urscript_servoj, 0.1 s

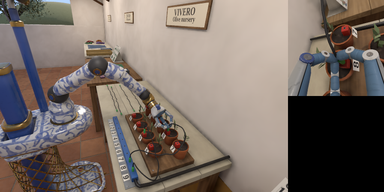R joints 44 50 31 93 -108 60 -85, 591 -396 146, 24 -82 -51, -60 29 -74, 2, tips 0 -4 134, 13 2 132, -9 2 131. Torso joints 524. Base. Camera 143 -928 680, 41 79 -45, 89 -45 3
servoj([0.7597, 0.8782, 0.5450, 1.6176, -1.8844, 1.0394, -1.4778])
rq_move(251)
set_thumb([0.000, -0.004, 0.134])
set_index([0.013, 0.002, 0.132])
set_middle([-0.009, 0.002, 0.131])
set_torso([0.524])
set_base([0.000, 0.000, 0.0000])

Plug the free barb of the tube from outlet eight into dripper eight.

servoj([0.7645, 0.8588, 0.5449, 1.6286, -1.8707, 1.0324, -1.4858])
rq_move(255)
set_thumb([0.000, 0.010, 0.124])
set_index([-0.004, -0.001, 0.122])
set_middle([0.003, -0.002, 0.122])
set_base([0.000, 0.000, 0.0001])
